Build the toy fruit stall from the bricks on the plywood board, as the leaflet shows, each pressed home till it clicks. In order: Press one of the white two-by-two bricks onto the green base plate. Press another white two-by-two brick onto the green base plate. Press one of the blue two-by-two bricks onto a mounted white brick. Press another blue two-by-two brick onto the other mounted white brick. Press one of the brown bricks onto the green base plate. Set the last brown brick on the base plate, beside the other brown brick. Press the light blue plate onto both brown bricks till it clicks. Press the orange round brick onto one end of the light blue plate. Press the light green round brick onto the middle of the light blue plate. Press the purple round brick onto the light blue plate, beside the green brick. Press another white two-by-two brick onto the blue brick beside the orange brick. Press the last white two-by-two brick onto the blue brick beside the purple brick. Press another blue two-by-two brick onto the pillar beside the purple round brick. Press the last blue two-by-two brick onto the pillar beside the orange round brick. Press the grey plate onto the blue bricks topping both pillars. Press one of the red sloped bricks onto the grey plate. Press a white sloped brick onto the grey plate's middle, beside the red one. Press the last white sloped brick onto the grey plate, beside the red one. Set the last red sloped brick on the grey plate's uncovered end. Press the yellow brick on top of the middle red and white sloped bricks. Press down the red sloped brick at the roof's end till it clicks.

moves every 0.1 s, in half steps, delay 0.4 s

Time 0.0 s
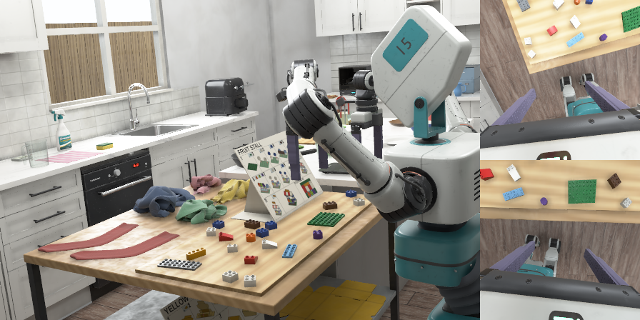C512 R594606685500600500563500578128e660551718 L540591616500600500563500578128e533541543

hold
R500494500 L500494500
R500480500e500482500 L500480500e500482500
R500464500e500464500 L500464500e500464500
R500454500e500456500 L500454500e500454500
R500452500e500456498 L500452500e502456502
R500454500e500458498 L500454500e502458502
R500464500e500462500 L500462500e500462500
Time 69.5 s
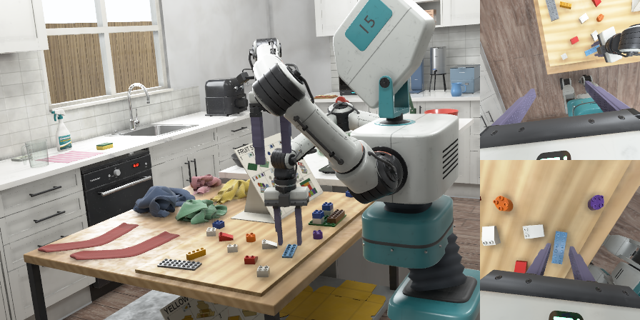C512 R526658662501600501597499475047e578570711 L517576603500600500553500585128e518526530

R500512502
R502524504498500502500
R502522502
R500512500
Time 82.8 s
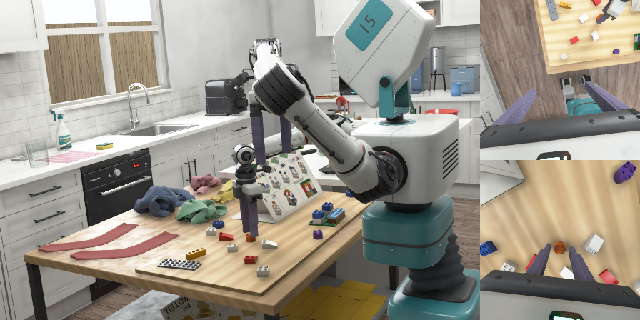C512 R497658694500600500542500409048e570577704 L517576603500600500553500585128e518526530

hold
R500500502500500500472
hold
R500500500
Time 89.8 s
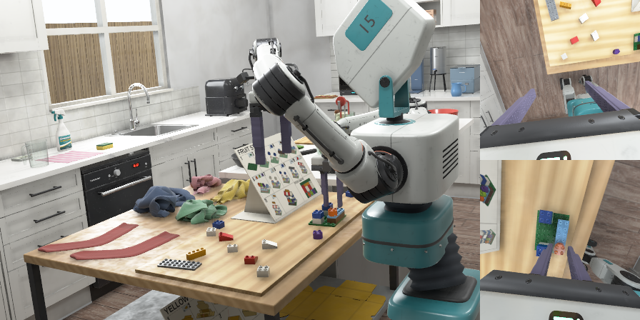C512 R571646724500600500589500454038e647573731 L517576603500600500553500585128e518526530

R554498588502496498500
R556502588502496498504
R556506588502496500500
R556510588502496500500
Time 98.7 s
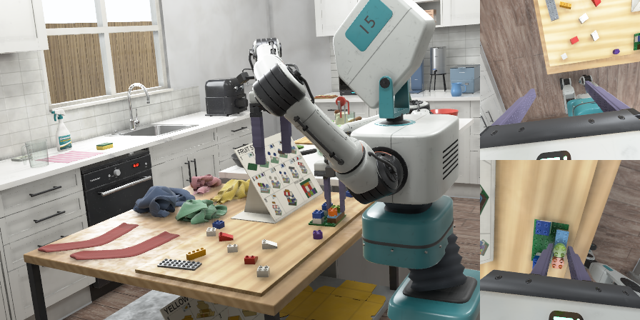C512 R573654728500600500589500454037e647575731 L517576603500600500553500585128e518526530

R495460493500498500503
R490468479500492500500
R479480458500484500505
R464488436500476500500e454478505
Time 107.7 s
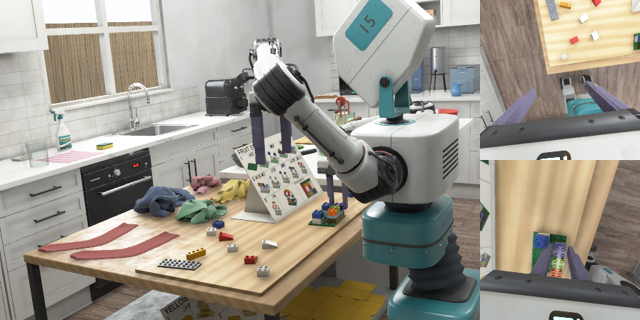C512 R577652735500600500588500452038e651576730 L517576603500600500553500585128e518526530

R457490426e453476507
R452496413500504500508
R449498409
R449506407498504500510
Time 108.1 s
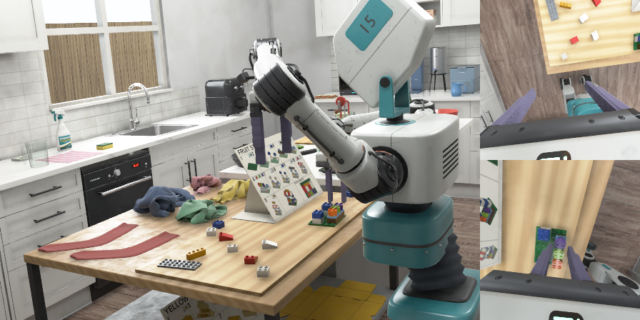C512 R573646729500600500587500451038e648574731 L517576603500600500553500585128e518526530

R447512409498504500500
R449518409498504500500e413484494
R450522411e410486488
R455520421500502502500e416494483
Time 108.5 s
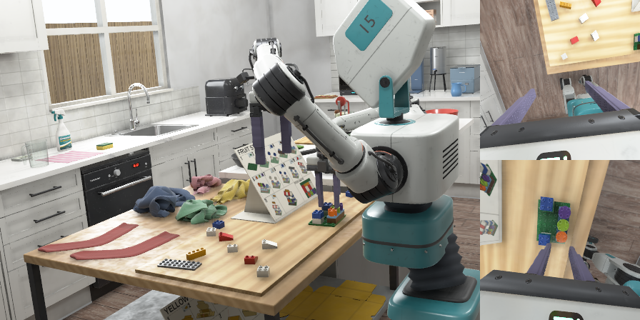C512 R562645710500600501586500449048e633569732 L517576603500600500553500585128e518526530

R465518438500504502500e434498483
R475512461
R490504483
R498500496
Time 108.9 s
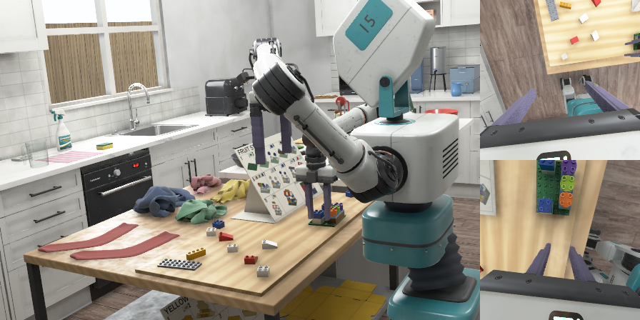C512 R552650691501600501585500447048e613566730 L517576603500600500553500585128e518526530

hold
hold
B500500504
B500500515
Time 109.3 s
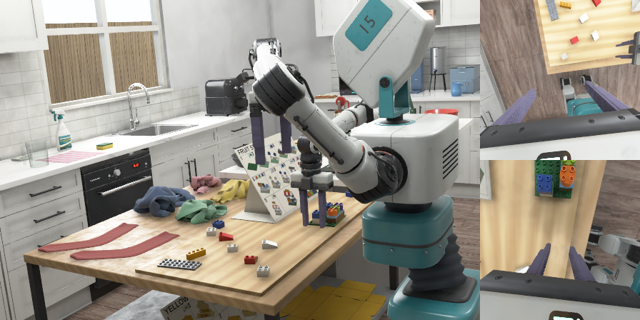C512 R549651685500600501584500446048e608566728 L517576603500600500553500585128e518526530

B500500531
R498500498 B500500546
L500500496 B500500558
R500500498 B500500565
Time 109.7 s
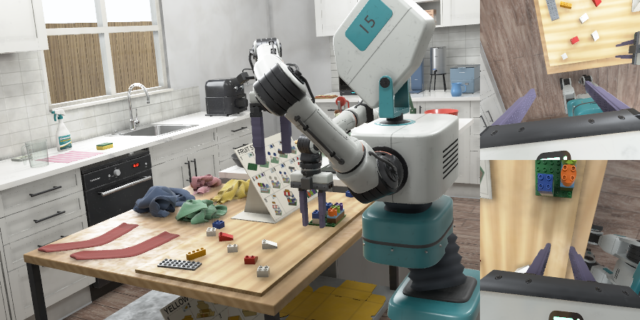C512 R547651684500600500585500448048e606566728 L517576601500600500551500586128e519526528

R500500498 B500500569
B500500569
B500500565
B500500556
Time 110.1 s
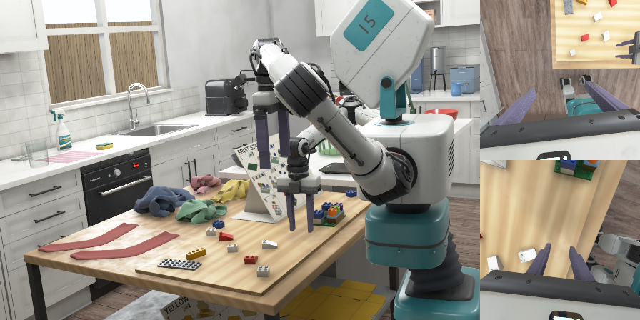C512 R534651673500600500593500462048e584566725 L517576585500600500536500593128e532526514

B500500544
R500500502 B500500530
B500500514
R502500504 L498500502
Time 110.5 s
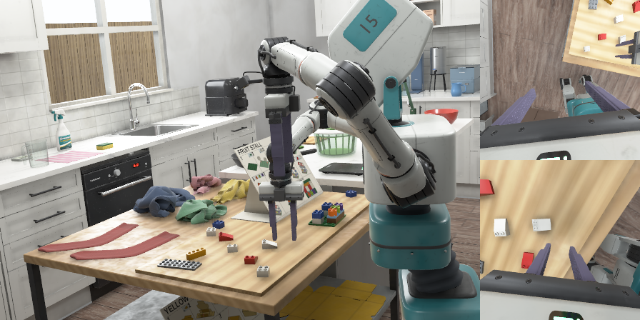C512 R520651656500600500598500481048e559566718 L522576567500600500518500598128e550526500

hold
L500500502
hold
hold
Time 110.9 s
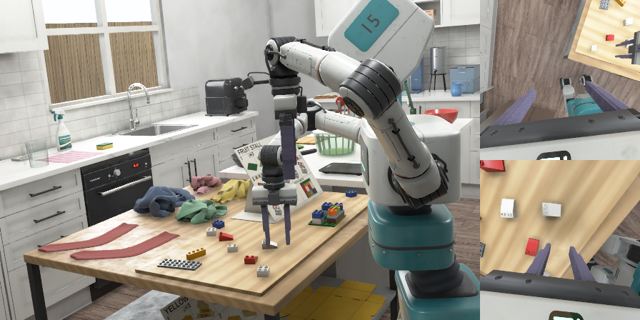C512 R518651651500600500599500487048e553566715 L523576563500600500512500599128e555526497

hold
R492496479
R481494456500502500500
R470498435500504500500
R465502423500504500500
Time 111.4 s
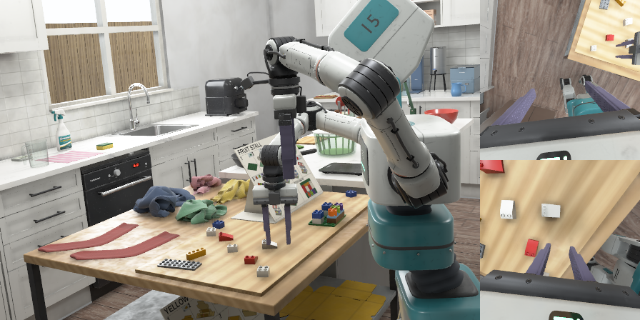C512 R518651652500600500599500486048e553566715 L523576563500600500512500599128e555526497

R468502431
R476504444498502500500
R476508444498504500500
R473512441e469500443
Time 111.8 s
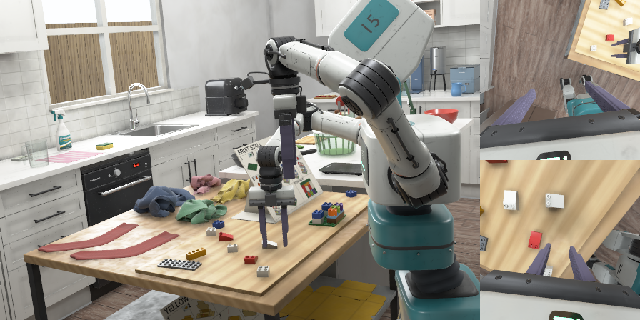C512 R513651641500600501599500485048e544566704 L523576563500600500512500599128e555526497

R478516452500502502500e477504454
R484516470e484510470
R492512487
R498504496
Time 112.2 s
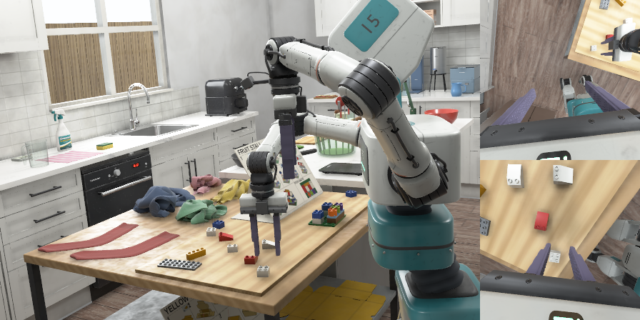C512 R507652628501600500598499482048e536567692 L523576563500600500512500599128e555526497

hold
hold
hold
R500510500
